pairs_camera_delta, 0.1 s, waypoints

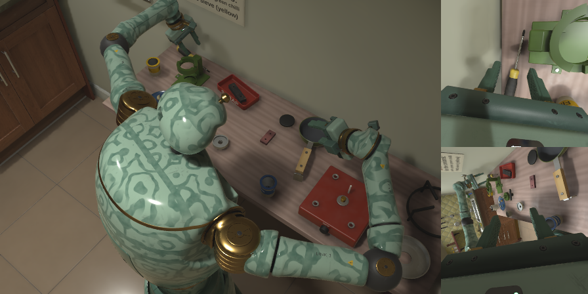R 275 -41 1289, -43 -19 88, 55 72 43, 55. L -112 -392 1796, 38 52 76, -71 70 -12, 50. Base. Camera 1308, -4 -59 -81

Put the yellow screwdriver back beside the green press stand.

R: position x=+0 y=+1 z=+0 rotation rx=-0.1 ry=+0.1 rz=-0.1 | L: position x=-27 y=-32 z=-43 rotation rx=-0.2 ry=+0.1 rz=+0.1 | base forward=+0 left=+0 turn_left=-0.1
